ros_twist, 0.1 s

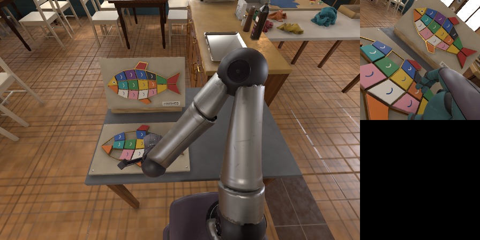R 369 263 54, 21 5 -98, 96 16 21, 48, tips 15 15 125, 24 78 126, 6 78 126, -10 41 62, -22 40 56. Base. Head -3 52. Camera 17 151 703, 62 -3 -79, -5 -100 0

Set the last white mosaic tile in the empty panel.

twist: {linear: {x: 0.010, y: -0.194, z: 0.007}, angular: {x: 0.00, y: 0.09, z: -1.00}}
gripper: {position: 0.050}
thumb: {thumb_x: 0.000, thumb_y: 0.000, thumb_z: 0.000}
index: {index_x: 0.000, index_y: 0.000, index_z: 0.000}
middle: {middle_x: 0.000, middle_y: 0.000, middle_z: 0.000}
ring: {ring_x: 0.000, ring_y: 0.000, ring_z: 0.000}
little: {little_x: -0.003, little_y: -0.001, little_z: 0.013}
cmd_vel: {linear: {x: 0.000, y: 0.000}, angular: {z: 0.00}}
head: {pan: 0.00, tilt: 0.00}
